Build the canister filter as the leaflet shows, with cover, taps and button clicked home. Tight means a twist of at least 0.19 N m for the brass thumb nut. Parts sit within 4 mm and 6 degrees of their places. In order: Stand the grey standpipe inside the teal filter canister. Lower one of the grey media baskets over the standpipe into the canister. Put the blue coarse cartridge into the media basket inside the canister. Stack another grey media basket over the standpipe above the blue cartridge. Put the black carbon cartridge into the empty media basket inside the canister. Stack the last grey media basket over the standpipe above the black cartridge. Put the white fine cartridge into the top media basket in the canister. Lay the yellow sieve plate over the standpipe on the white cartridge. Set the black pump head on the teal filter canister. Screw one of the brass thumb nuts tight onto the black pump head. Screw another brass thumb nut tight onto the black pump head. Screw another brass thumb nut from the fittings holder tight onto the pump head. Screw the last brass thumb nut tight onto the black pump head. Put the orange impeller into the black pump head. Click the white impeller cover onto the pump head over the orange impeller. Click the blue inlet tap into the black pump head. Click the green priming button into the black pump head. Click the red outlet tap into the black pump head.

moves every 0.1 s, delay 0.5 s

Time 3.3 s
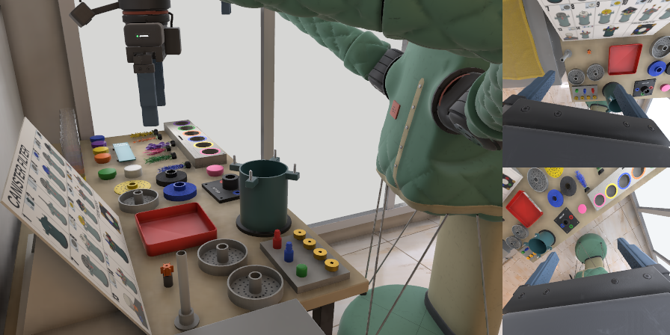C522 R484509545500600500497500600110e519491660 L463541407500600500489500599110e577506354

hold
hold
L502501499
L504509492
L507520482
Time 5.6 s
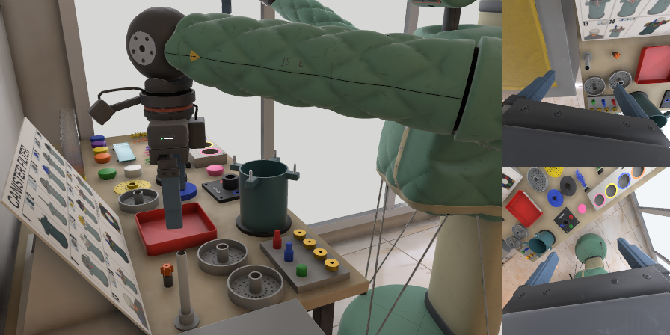C522 R484509545500600500497500600110e519491661 L473568385500600500489500599110e592525342

L501513502500500500460
L501525502500500500460
L500532502500500501460e494508500
L500530501500500501460e495506500
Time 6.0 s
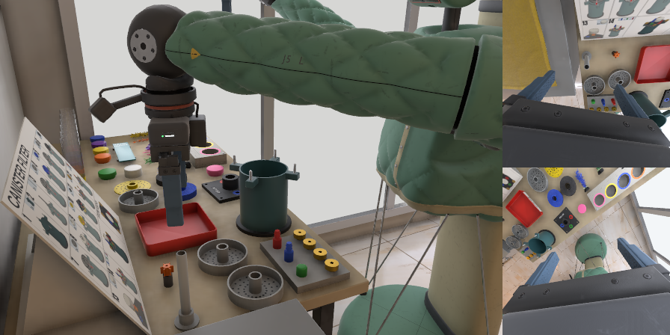C522 R484509545500600500497500600110e520491661 L473568385500600500489500599110e592525342

L501521501500500500463
L502510502
hold
L501498501
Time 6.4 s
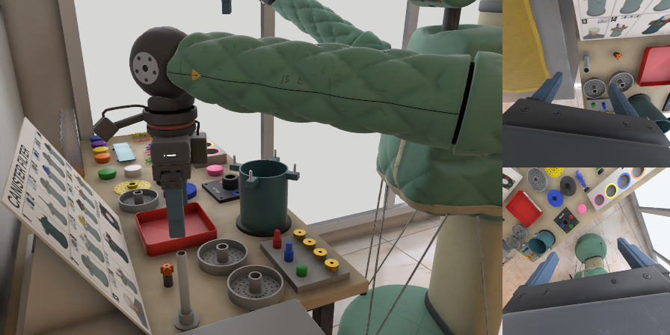C522 R484509545500600500497500600110e520491661 L473576385500600500489500599074e592527342

hold
hold
hold
L500509501
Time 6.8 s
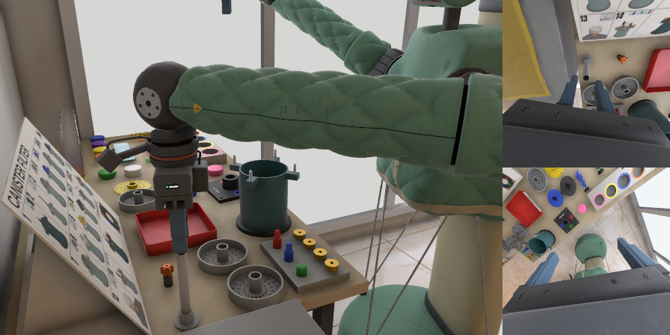C522 R484509545500600500497500600110e520491661 L473584386500600500489500599032e592530341

L500519501
L500523500
L500519500
L501511500
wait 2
